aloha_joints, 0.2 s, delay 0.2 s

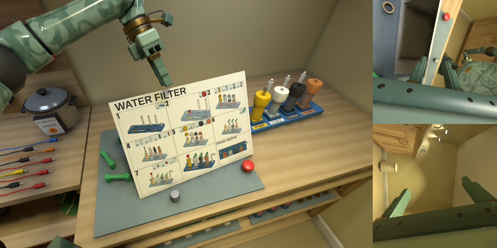R joints 6 22 -120 35 -64 108 -149, -191 -203 744, -79 54 29, 0 -47 88, 110. L joints 93 45 -73 78 156 -118 -147, 509 220 1160, -16 -50 -85, -65 -59 47, 36. Torso joints 384. Base. Camera 127 27 1424, 67 23 -71, 33 -94 0
[1.630, 0.793, -1.282, 1.358, 2.721, -2.056, -2.568, 0.33, 0.096, 0.380, -2.090, 0.603, -1.113, 1.883, -2.603, 1.00, 0.384, 0.000, 0.000, 0.000]

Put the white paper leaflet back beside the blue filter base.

[1.566, 0.799, -1.261, 1.376, 2.651, -2.007, -2.613, 0.33, 0.096, 0.380, -2.090, 0.601, -1.113, 1.884, -2.605, 1.00, 0.384, 0.000, 0.000, 0.000]
